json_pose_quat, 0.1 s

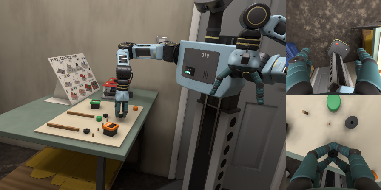R 385 -219 839, 0 0 -100, -37 -93 0, 0, tips 19 -3 130, 19 4 131, -19 1 130, -19 -6 130. L 301 301 1091, 0 0 -100, 48 -88 0, 112, tips 19 66 131, 19 -66 131, -19 -66 131, -19 66 131. Base. Camera 894 606 1237, -59 -76 -28, -80 59 9
{"right": {"position": [0.385, -0.219, 0.839], "rotation": [0.000, -0.982, 0.188, -0.001], "gripper": 0.000, "thumb": [0.019, -0.003, 0.130], "index": [0.019, 0.004, 0.131], "middle": [-0.019, 0.001, 0.130], "ring": [-0.019, -0.006, 0.130]}, "left": {"position": [0.301, 0.301, 1.091], "rotation": [0.001, 0.969, 0.246, -0.001], "gripper": 0.112, "thumb": [0.019, 0.066, 0.131], "index": [0.019, -0.066, 0.131], "middle": [-0.019, -0.066, 0.131], "ring": [-0.019, 0.066, 0.131]}, "base": [0.000, 0.000, 0.000]}

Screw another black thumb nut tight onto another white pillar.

{"right": {"position": [0.385, -0.219, 0.856], "rotation": [0.000, -0.982, 0.188, 0.000], "thumb": [0.019, 0.005, 0.126], "index": [0.019, -0.009, 0.124], "middle": [-0.019, -0.010, 0.124], "ring": [-0.019, 0.006, 0.124]}}
